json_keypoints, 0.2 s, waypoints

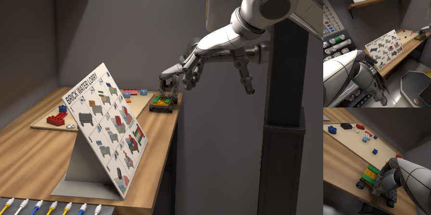R 347 -343 53, 0 0 -100, 100 8 0, 0, tips 19 45 123, 19 58 124, 7 47 80, -11 43 72. L 30 500 345, -7 -33 -94, -98 19 0, 104, tips 9 10 133, 25 -112 135, 6 -113 135, -11 -113 131. Base. Camera -87 1430 578, 24 -92 -30, -97 -26 2
{"right": {"points": [347.2, -342.7, 172.8, 337.2, -343.9, 52.8, 357.1, -342.3, 52.8], "thumb": [18.6, 44.9, 123.0], "index": [19.2, 58.1, 124.4], "middle": [7.1, 47.2, 79.8], "ring": [-10.7, 43.2, 71.5]}, "left": {"points": [38.1, 540.0, 458.0, -30.7, 512.0, 345.3, 90.6, 488.1, 345.0], "thumb": [8.8, 9.9, 133.1], "index": [24.9, -112.5, 134.8], "middle": [6.5, -112.6, 135.3], "ring": [-11.4, -113.2, 131.3]}, "base": [0.0, 0.0, 0.000]}

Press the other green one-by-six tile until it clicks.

{"right": {"points": [346.7, -342.8, 157.8, 336.5, -343.8, 37.8, 356.4, -342.2, 37.8], "thumb": [19.6, 49.8, 120.8], "index": [20.1, 54.1, 121.9], "middle": [7.1, 47.2, 75.8], "ring": [-10.7, 43.2, 68.5]}, "left": {"points": [38.2, 539.7, 458.0, -30.7, 511.7, 345.4, 90.6, 487.8, 345.0]}, "base": [0.2, 0.0, 0.000]}
